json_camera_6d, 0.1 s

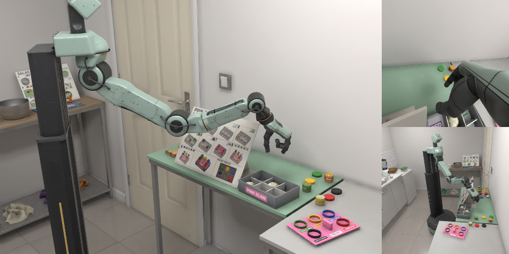R 374 100 1904, -8 87 49, 100 8 0, 30, tips 19 22 148, 20 91 150, 8 52 89, -13 49 79. Base. Camera 891, -4 -94 -33
{"arm": {"position": [0.374, 0.100, 1.904], "rotation": [0.038, -0.491, 0.871, 0.996, 0.084, 0.004], "gripper": 0.030, "thumb": [0.019, 0.022, 0.148], "index": [0.020, 0.091, 0.150], "middle": [0.008, 0.052, 0.089], "ring": [-0.013, 0.049, 0.079]}, "base": [0.000, 0.000, 0.000]}

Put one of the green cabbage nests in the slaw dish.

{"arm": {"position": [0.373, 0.069, 1.948], "rotation": [-0.004, -0.477, 0.879, 0.990, 0.119, 0.069], "gripper": 0.030, "thumb": [0.020, 0.022, 0.149], "index": [0.020, 0.090, 0.150], "middle": [0.008, 0.052, 0.089], "ring": [-0.013, 0.049, 0.079]}, "base": [0.000, 0.000, 0.000]}
